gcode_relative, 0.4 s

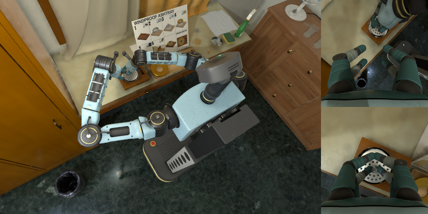R 541 143 870, 39 16 -91, 39 -92 0, 0, tips 19 -5 128, 19 5 128, -19 11 130, -19 -12 130. L 453 254 1012, 28 -31 -91, -74 -68 0, 36, tips 19 26 131, 19 -26 131, -19 -26 131, -19 26 131. Base. Camera -107 453 1903, 28 -31 -91, -52 -85 13

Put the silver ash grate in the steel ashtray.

T1 G91 G1 X-0.2 Y-0.1 Z-18.9
T2 G91 G1 X0.0 Y0.0 Z0.0 A0.0 B0.0 C0.0 S35.3
